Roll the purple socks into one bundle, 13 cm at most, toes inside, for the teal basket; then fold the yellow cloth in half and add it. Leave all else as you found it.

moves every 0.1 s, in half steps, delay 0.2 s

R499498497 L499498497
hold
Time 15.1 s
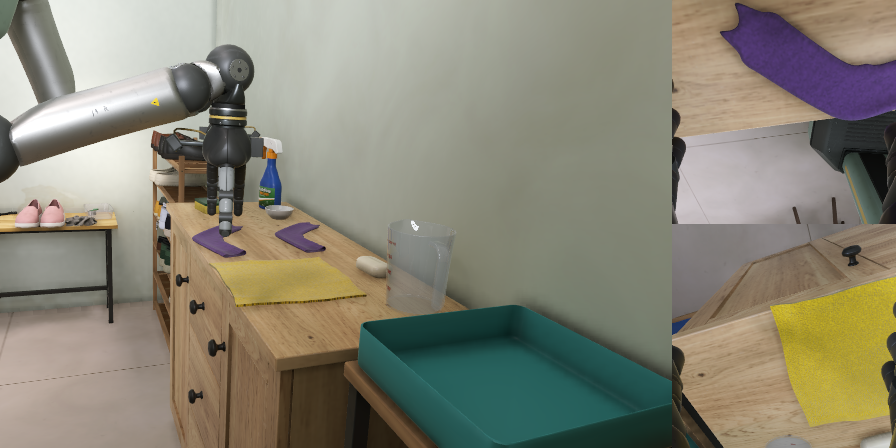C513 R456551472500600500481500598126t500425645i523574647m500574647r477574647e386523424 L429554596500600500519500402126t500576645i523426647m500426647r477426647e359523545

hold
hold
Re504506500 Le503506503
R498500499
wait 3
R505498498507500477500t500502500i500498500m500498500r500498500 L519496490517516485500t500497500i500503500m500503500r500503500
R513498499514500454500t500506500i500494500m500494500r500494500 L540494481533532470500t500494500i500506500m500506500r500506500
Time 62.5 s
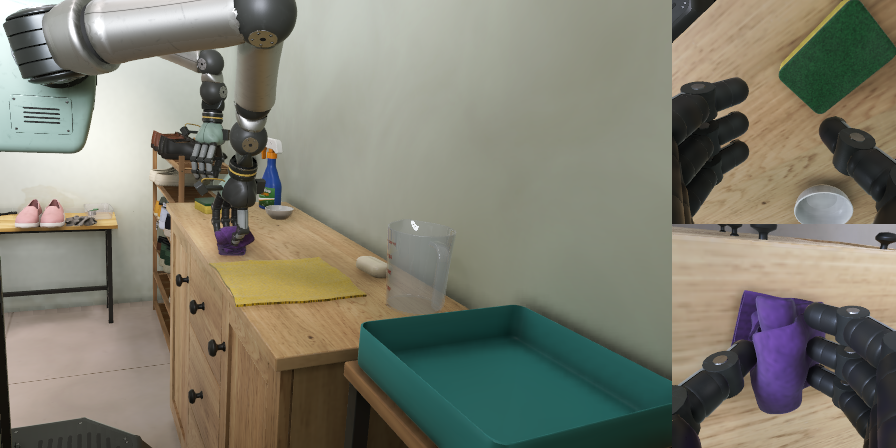C513 R444577547481594528447466578030t500475645i523522647m500522647r477522647e469470464 L411559646499600495528505596045t500532645i523470646m500470647r477470647e345463668

R504498491488500491500t500499500i500502500m500502500r500502500
R504498489488500493500t500496500i500504500m500504500r500504500
R504498489488500493500t500499500i500501500m500501500r500501500e498480533
R506498490487500490500t500495500i500504500m500504500r500505500
R504494491488500491500t500498500i500501500m500501500r500501500
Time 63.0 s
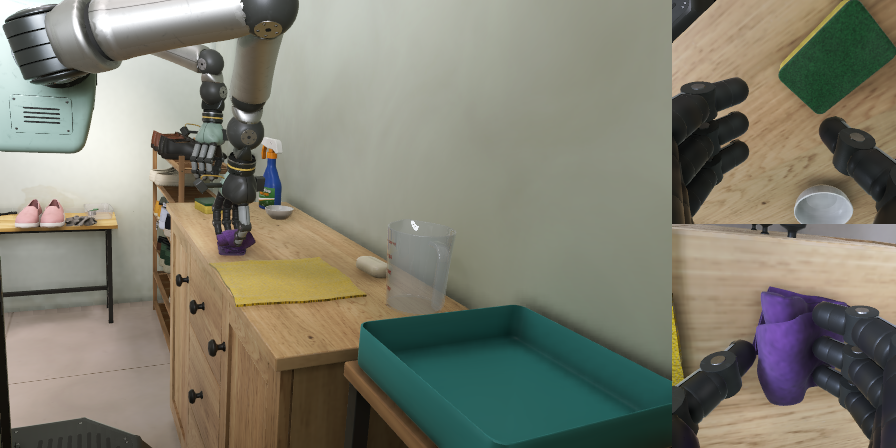C513 R445577545488598517445479581038t500472645i523527647m500527647r477527647e468465471 L411559646499600495528505596045t500532645i523470646m500470647r477470647e345463668

R503486493490500492500t500495500i500504500m500504500r500504500
R502472494491500494500t500493500i500507500m500507500r500506500
R498454499i500507500m500507500r500507500 L497496497502502501500
R489446511498504499500t500499500i500501500m500501500r500501500 L496492494502512501500
R478458534496506499500t500498500i500502500m500502500r500502500 L493484491501528498500
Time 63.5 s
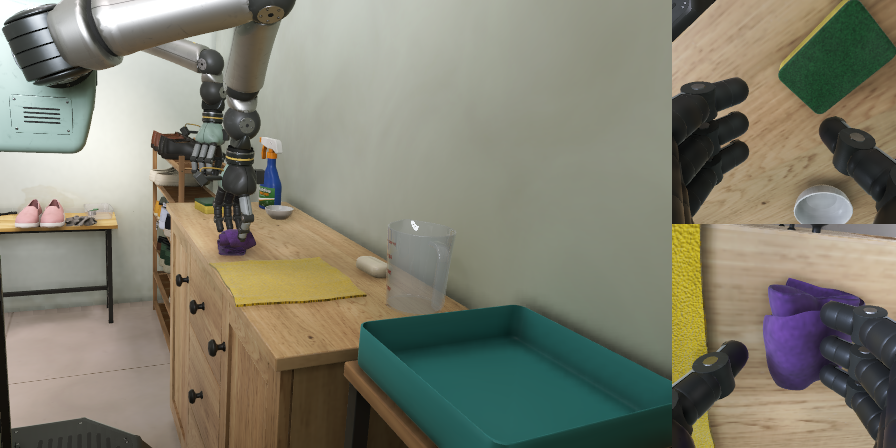C513 R446571544494599509444490582051t500465645i523533647m500533647r477533647e467458476 L411559646499600495529505596045t500532645i523470646m500470647r477470647e345463668

R470474555494508498500t500495500i500504500m500504500r500504500e488478575 L490476487501542498500
R462486571494512498500t500492500i500508500m500508500r500508500e485486593 L488472487503550499500
R459492576495512496500t500489500i500511500m500511500r500511500e484496597 L486470486503554497500
R460494575495512496500t500488500i500512500m500512500r500512500e480502595 L487468484503556497500
R458494574497512497500t500487500i500512500m500512500r500512500e473500592 L486468482503556499500
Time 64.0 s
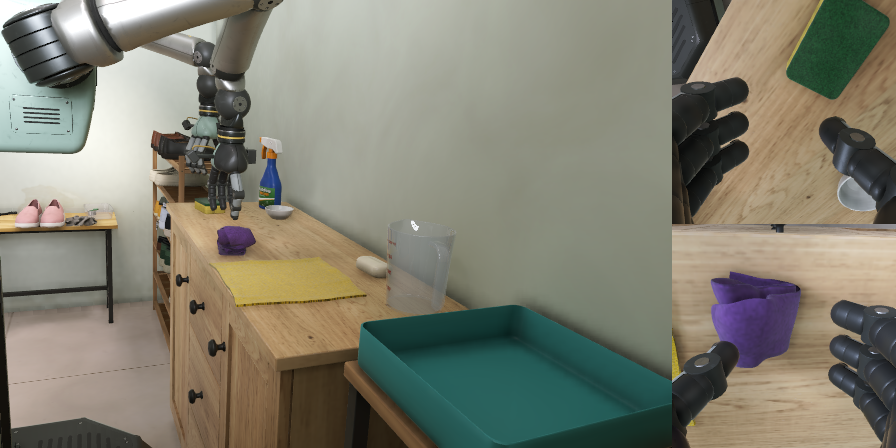C513 R439564557497600505450494587061t500460646i523539647m500539647r477539647e464453490 L409553644499600498559503581045t500532645i523470646m500470647r477470647e343461667

R460494570496510499500t500487500i500512500m500512500r500512500 L487470484503552499500
R464494563496510499500t500489500i500510500m500510500r500511500 L488472487501548498500
R476496544t500492499 L491480490501534498500
R487496523499504497500 L495488492501518498500
R493498506 L498494493502508501500
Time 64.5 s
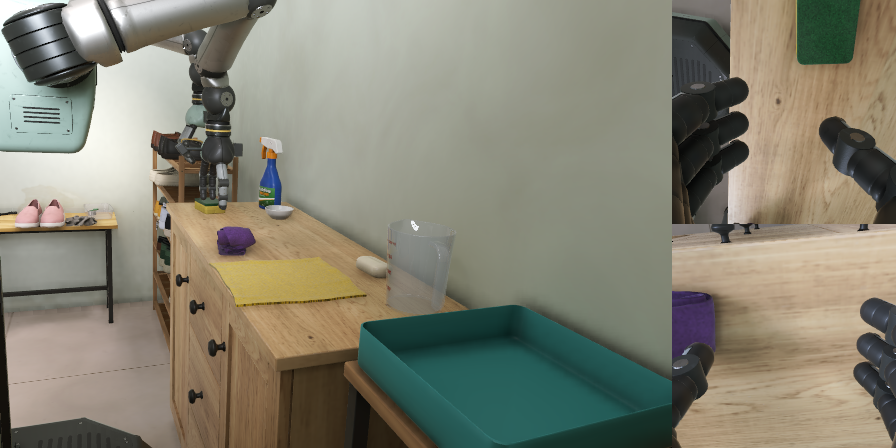C513 R429563576499600500459500591094t500444646i523556647m500556647r477556647e456454514 L406546641500600500590500544045t500532645i523470646m500470647r477470647e340458667

hold
hold
hold
B500498501
B499490506
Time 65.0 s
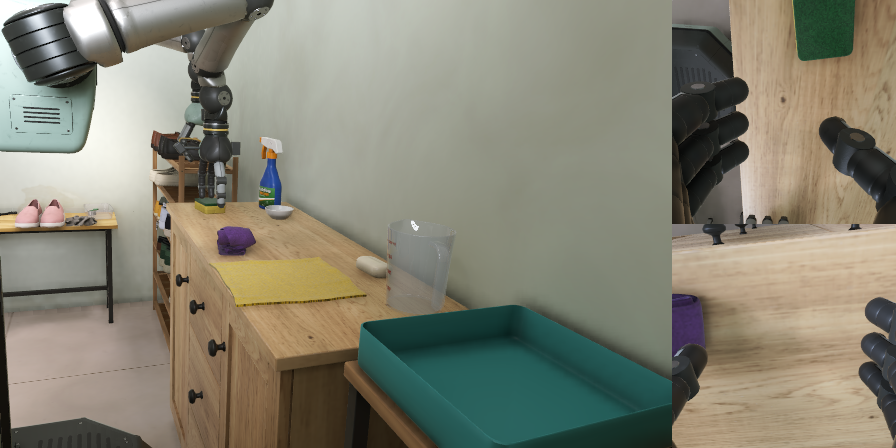C513 R428563578500600500460500592099t500441645i523557647m500557647r477558647e454454517 L406545640500600501592500539045t500532645i523470646m500470647r477470647e339457666

B497476512
R501498492502500501500 L501496492500500500500 B495462519
R503496488 B494452524
B493444528
L499498497 B493440531
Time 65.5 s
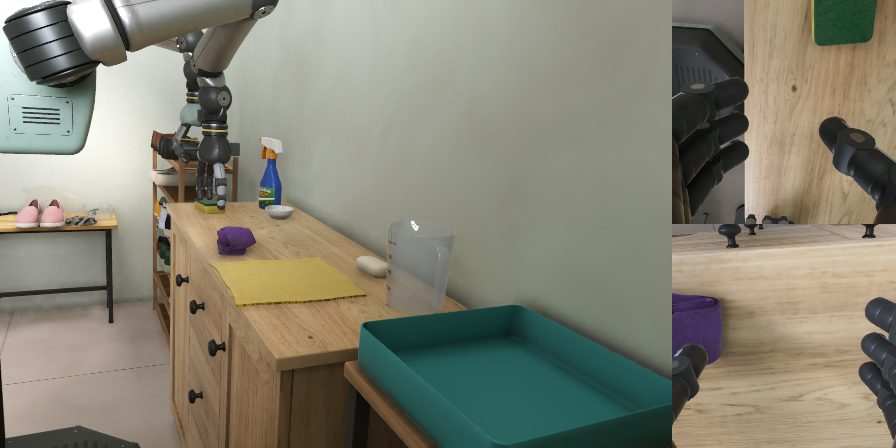C513 R430563568500600500455500590099t500440645i523557647m500557647r477558647e459454508 L404545629500600500590500544045t500532645i523470646m500470647r477470647e337457652

B493441531
B494445528
B495451525
B496461520
B497474514
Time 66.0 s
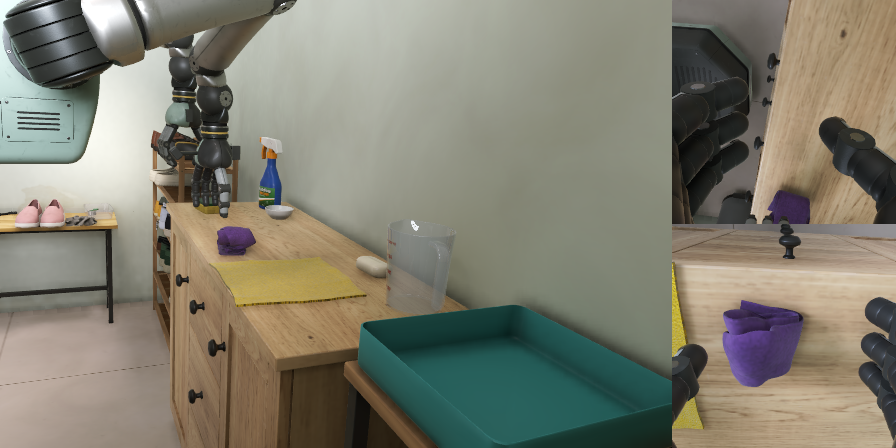C513 R434563549500600500447500585099t500440645i523557647m500557647r477558647e468454495 L402545607500600500585500553045t500532645i523470646m500470647r477470647e332457626

B498488506
hold
hold
hold
hold
